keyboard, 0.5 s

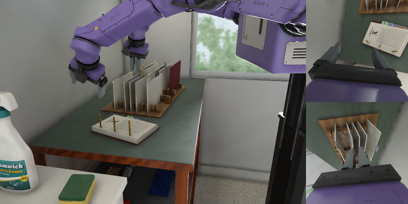R -82 223 1073, -10 91 40, -96 -19 19, 15. L -223 228 810, -21 76 62, 87 44 -24, 94. Base. Camera 436, 0 34 94, 100 1 0

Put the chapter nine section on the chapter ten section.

R> a12 f12 w20 i2 e6 l9
